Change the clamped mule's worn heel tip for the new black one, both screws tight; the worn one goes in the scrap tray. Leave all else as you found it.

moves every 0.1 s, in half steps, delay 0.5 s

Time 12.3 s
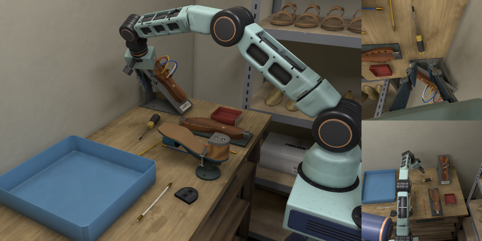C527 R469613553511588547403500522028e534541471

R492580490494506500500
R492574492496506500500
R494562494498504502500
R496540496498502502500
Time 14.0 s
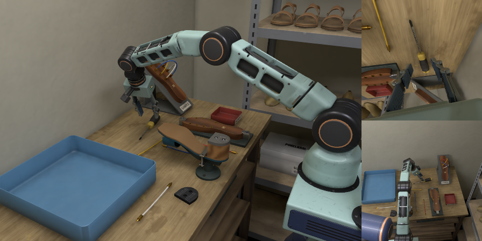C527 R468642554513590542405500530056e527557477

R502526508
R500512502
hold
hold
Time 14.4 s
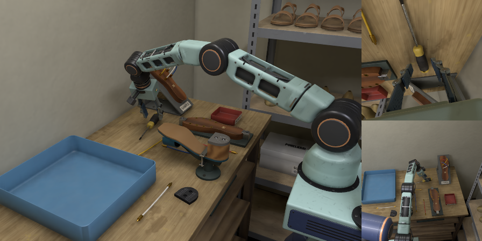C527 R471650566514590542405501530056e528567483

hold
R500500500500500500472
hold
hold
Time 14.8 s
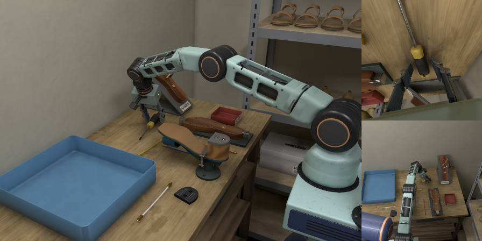C527 R472654567513590542405500530056e528569484

hold
hold
hold
hold
hold
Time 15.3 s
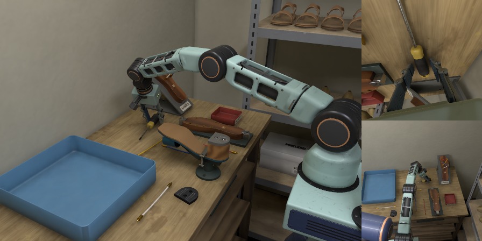C527 R472654567513590542405500530037e528569484

R500492500
R500482500
R500460496
R500442492
R502422486
R504414478
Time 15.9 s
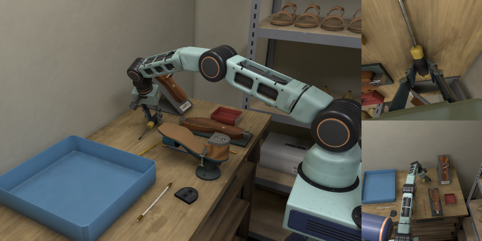C527 R472654567513590542405500530033e528569484

R505406474
R505404472
R505406472e520448482
R505416472
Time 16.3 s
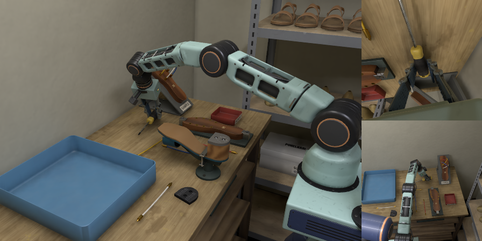C527 R472643566513590542404500530033e529561482

R504436480
R502458486
R500482496
R500494500
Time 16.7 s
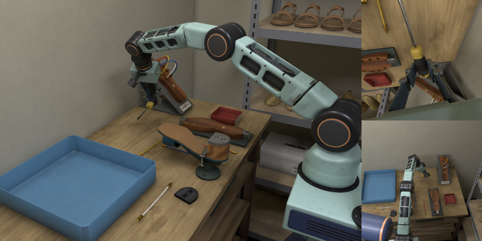C527 R473622560513590542404500529033e533548477

hold
hold
hold
B497504500
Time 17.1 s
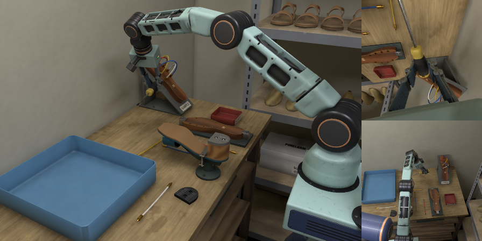C527 R473612556513590542404500530033e535543475

B493510500
B488517500
B484523500
B480528499
B477532499
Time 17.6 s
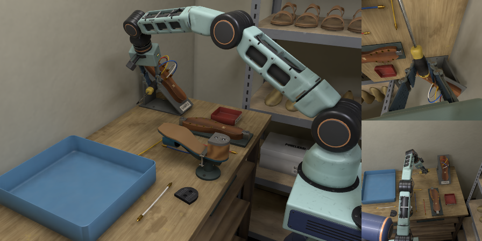C527 R474612556513590542405500530033e535544474

B476533499
B476534500
B477532500
B478530500
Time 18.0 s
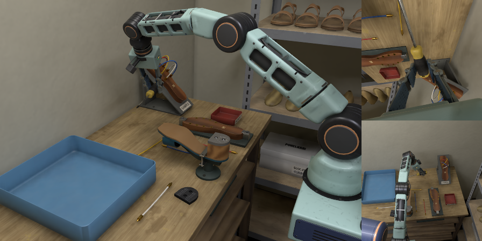C527 R475612543513590542405500530033e536544463

B481526499
B486520499
B490514500
B495507500
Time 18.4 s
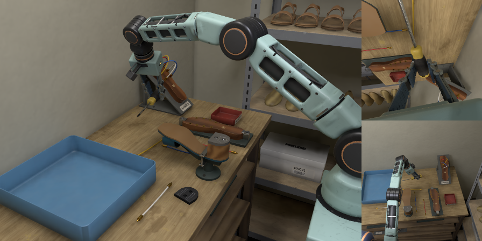C527 R478612525513590542405500530033e538543445

hold
R500502502
hold
hold
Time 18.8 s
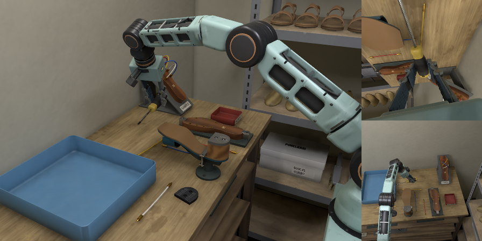C527 R479612516513590542405500530033e540543434

hold
hold
R500492500
R502486498
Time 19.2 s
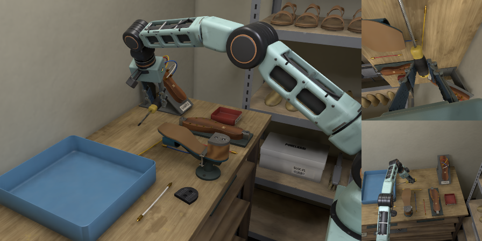C527 R479612516514590542405500530033e540544434

R506482494506502496500
R512482486512504490500
R523486472522508484500
R535486459532512479500
R545474449541514473500
R551458445543516469500
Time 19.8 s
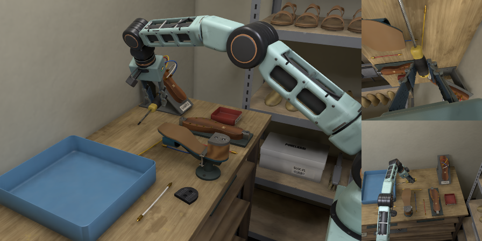C527 R480610515514590542405500530033e540542432

R555442443545518467500
R557430441547518467500
R557426437547518469500
R559426437547518469500
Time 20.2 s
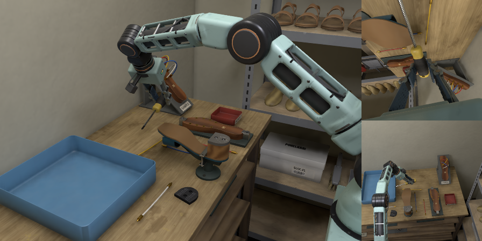C527 R487606507530574560408506539033e537535418

R559432439547520467500
R561444437547520467500e479520456
R563462435547520467500e475528461
R567476433549520467500e469538463
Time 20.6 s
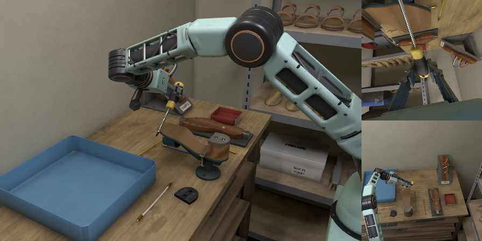C527 R499593495552541575416511552033e534532401

R561490437547518469500e463550461
R555502445541516471500e459564455
R543512459530514479500e463566455
R527516473518510488500e471558463
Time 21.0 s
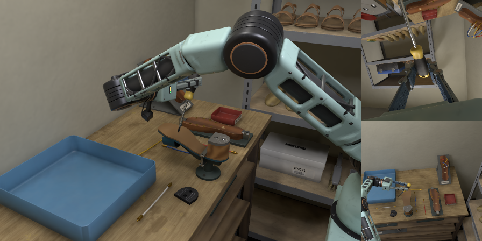C527 R511582483565506575424509565033e530535391

R512516486508504494500e481540476
R504514496e488524486
Re494512494
R500502500
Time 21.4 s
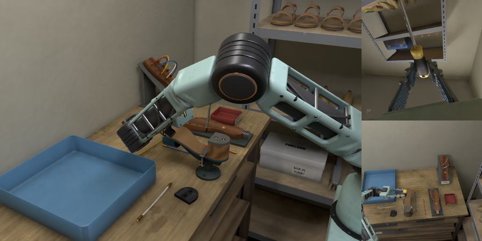C527 R525581470571466562435502576033e523547381

hold
hold
R500502500
R500506500
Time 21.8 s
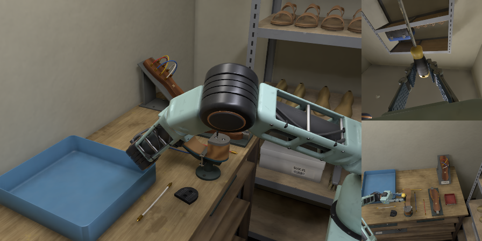C527 R526584468571462559436500577033e520553377

R500510500
R500512500
R500512500
R500512500
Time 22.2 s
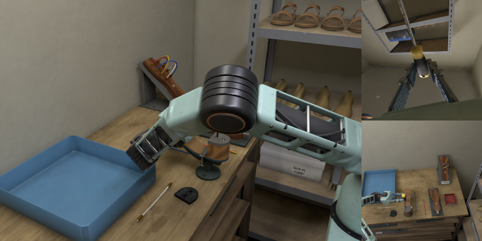C527 R526584468571462559436500577033e520552377

R500512500
R500500500
R500500502
hold
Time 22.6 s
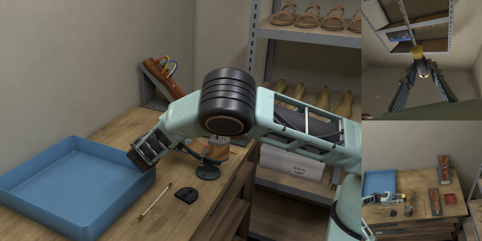C527 R526586468571462559436501577033e519554377

R500500500
hold
hold
R500504500
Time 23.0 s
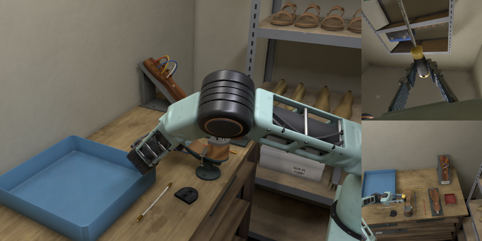C527 R526586468571462559436501577033e519554377

R500506500500500502500
R500506500496502508500
R498506500488500514500
R498504500477500526500
R498504498469500537500
R498502498463500543500
R498502498463500543500
R498504498463500543500
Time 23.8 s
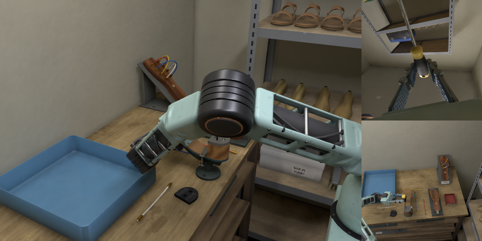C527 R526586468573467560436500577033e520552378

R498504500461500543500
R498504500461500543500
R500504500461500543500
R502504498461500543500
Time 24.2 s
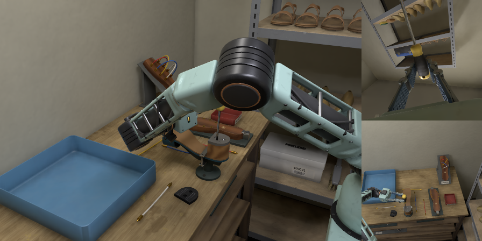C527 R526585468577498564436499577033e530535380

R502504500463500541500
R502506500463500541500
R500508502463500543500
R500510502463500543500
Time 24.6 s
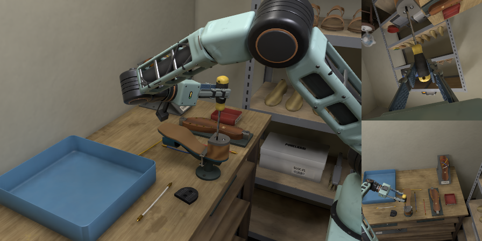C527 R526584469570543558437499577032e545520385

R502512500463500543500
R502512500463498543500
R502514500463498543500
R502514502463500541500
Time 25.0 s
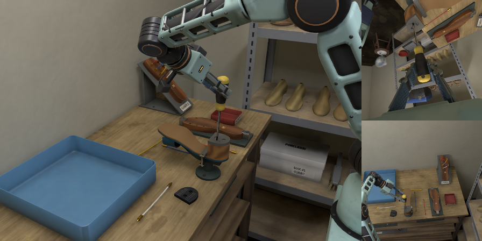C527 R527583469554571545437499577032e561510391

R502516502465500539500
R502516502473500529500
R500516500482500520500
hold
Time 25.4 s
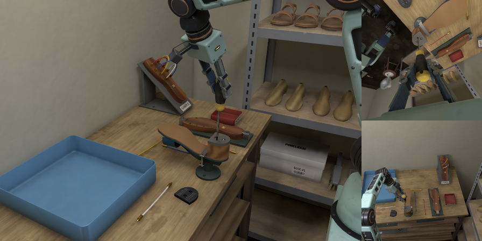C527 R528583469527593523436499577032e575505396

R500514500496500502500
hold
hold
R496514496
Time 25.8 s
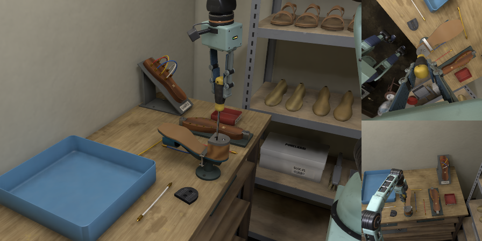C527 R528582470501600502436499577032e580504399

R492514494498500500490
R492514494
hold
hold
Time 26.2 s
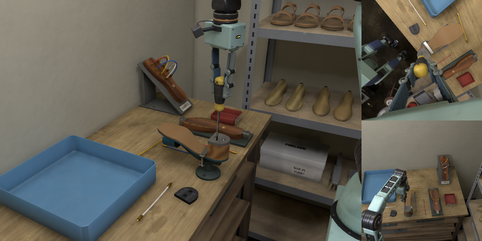C527 R528583470500600501436499577031e580504400

R500512498
R500500498
R502490500498506498500
R510488504500536500500
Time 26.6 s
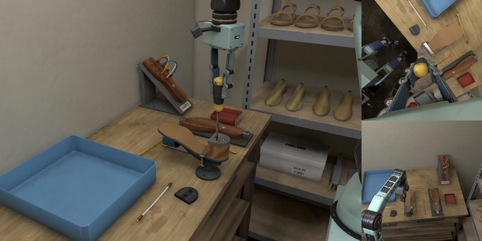C527 R527583469500600501436499577031e580504400

R520494508500568500500
R526498509500582500500
R524500509500584500500
R514502506502584500500
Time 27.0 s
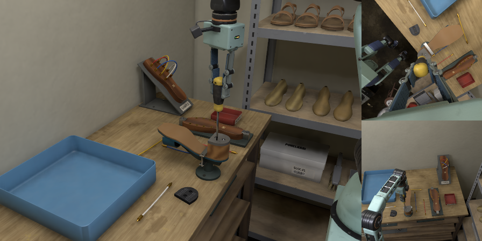C527 R527582469500600500437500577031e580504400

R504504502502580500500
R500504500500550498500
R500502500
R500500500500502500500
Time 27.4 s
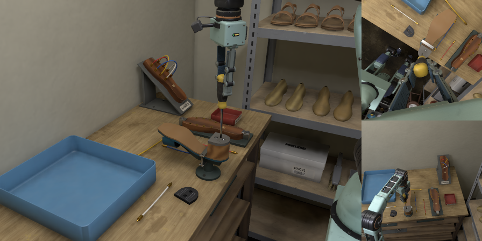C527 R532581471500600500482500598031e581503399

hold
hold
R498502500
R496504500
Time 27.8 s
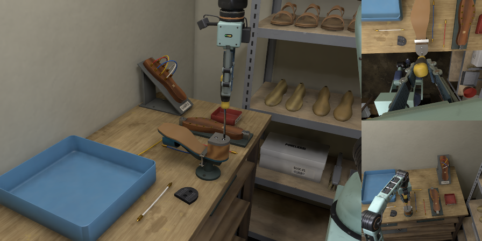C527 R533582472500600500527500596031e581503399

R496510500
R498514500500492500500
R500510498500450500500
R502508498500406500500
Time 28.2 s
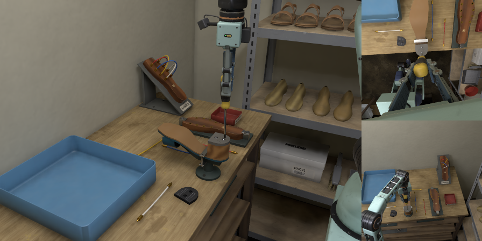C527 R533582472500600500527500596031e581503399

R502508500500386500500
R502506502498380500500
R502506502498378500500
R500506500500380500500
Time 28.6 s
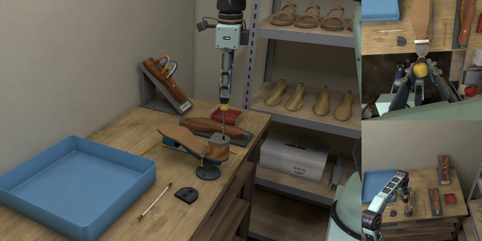C527 R532583471500600500512500599031e581503399

R500506500500378500500
R500506502498380500500
R500506504498380500500
R500506502498378500500
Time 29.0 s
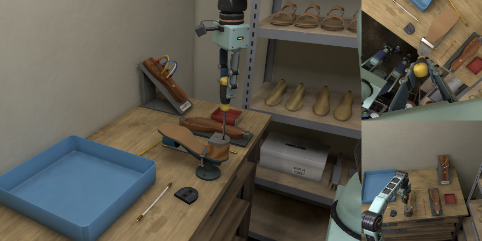C527 R533583471500600500440500580031e582503400

R500506502500378500500
R500504502500378500500
R498504502498380500500
R498504502498380500500
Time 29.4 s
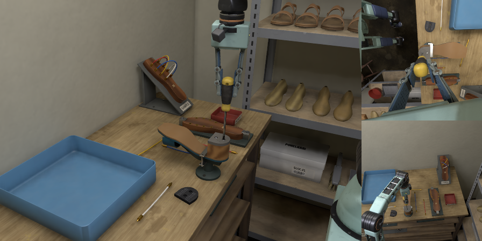C527 R533583472500600500400500492031e583503401

R498504500500380500500
R498504498500380500500
R498504500498380500500
R498504500498378500500
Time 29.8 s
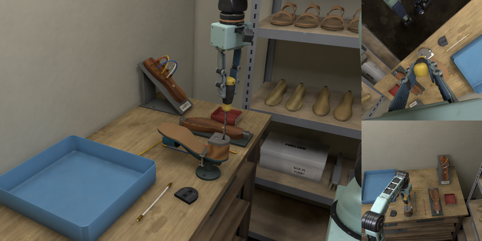C527 R533583472500600500436500423031e584503402

R498504498498380500500
R498504498500380500500
R498502498498380500500
R500502498498388500500
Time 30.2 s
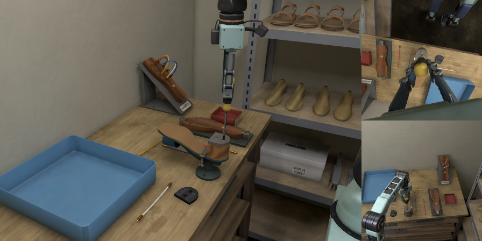C527 R532583472500600501519501402031e585503402

R500502498498428500500
R500504498500472500500
R500504500
hold
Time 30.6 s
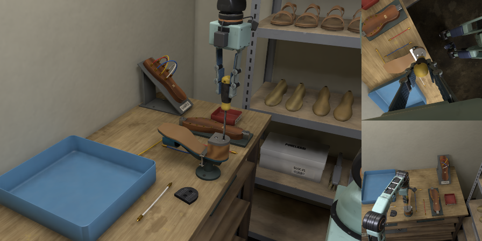C527 R532583472500600501593500464031e585503403

R500502500498502500500
R500494500
R502488500498510500500
R502488502498552500500
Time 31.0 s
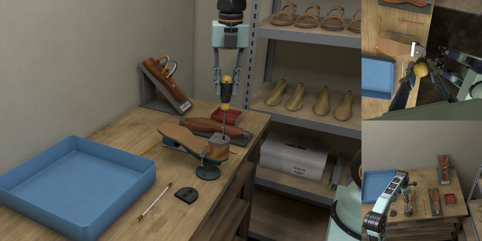C527 R532583472500600501600500496031e586503403

R502496504500596500500
R500500502500616500500
R500500500502618500500
R502500500502618498500
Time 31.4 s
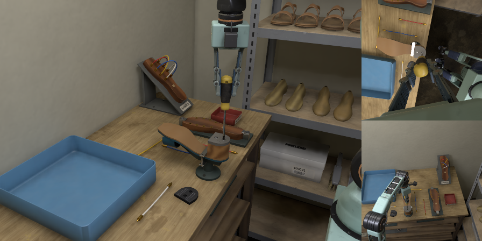C527 R532583472500600500600500495031e586503403

R502500500500620498500
R502500500500620500500
R502500500500620500500
R502500498500620500500
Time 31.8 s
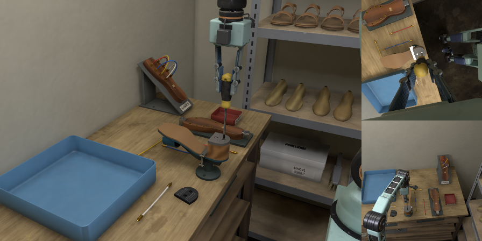C527 R532582472500600500573500432031e585503403

R500500498502620500500
R500500498502620500500
R500500498500620500500e492500492
R500500498500620500500
